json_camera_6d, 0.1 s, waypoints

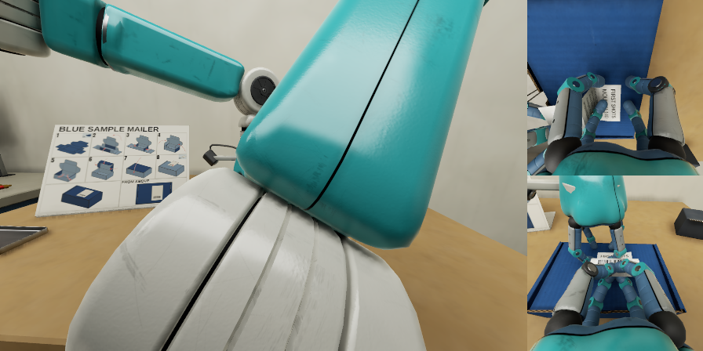R 10 59 274, 6 8 99, 71 70 -10, 0, tips 0 -5 121, 7 0 122, 0 6 122, -6 0 121. L -12 71 351, 0 97 26, -66 -19 72, 40, tips 0 28 123, 28 0 123, 0 -25 123, -27 0 123. Base. Head 0 14. Camera 245, 0 -97 -25
{"right": {"position": [0.010, 0.059, 0.274], "rotation": [0.701, -0.713, 0.015, 0.711, 0.696, -0.105], "gripper": 0.000, "thumb": [0.000, -0.005, 0.121], "index": [0.007, 0.000, 0.122], "middle": [0.000, 0.006, 0.122], "ring": [-0.006, 0.000, 0.121]}, "left": {"position": [-0.012, 0.071, 0.351], "rotation": [-0.748, 0.171, -0.641, -0.664, -0.192, 0.723], "gripper": 0.040, "thumb": [0.000, 0.028, 0.123], "index": [0.028, 0.000, 0.123], "middle": [0.000, -0.025, 0.123], "ring": [-0.027, 0.000, 0.123]}, "base": [0.000, 0.000, 0.000], "head": [0.001, 0.249]}

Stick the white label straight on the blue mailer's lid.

{"right": {"position": [0.010, 0.062, 0.278], "rotation": [0.701, -0.713, 0.027, 0.711, 0.694, -0.110], "gripper": 0.000, "thumb": [-0.001, 0.021, 0.098], "index": [-0.030, 0.000, 0.081], "middle": [-0.001, -0.031, 0.082], "ring": [0.030, 0.002, 0.082]}, "left": {"position": [-0.012, 0.077, 0.352], "rotation": [-0.755, 0.161, -0.636, -0.656, -0.192, 0.730], "gripper": 0.047, "thumb": [0.000, 0.028, 0.123], "index": [0.028, 0.000, 0.123], "middle": [0.000, -0.033, 0.124], "ring": [-0.029, 0.000, 0.123]}, "base": [0.000, 0.000, 0.000], "head": [0.002, 0.249]}
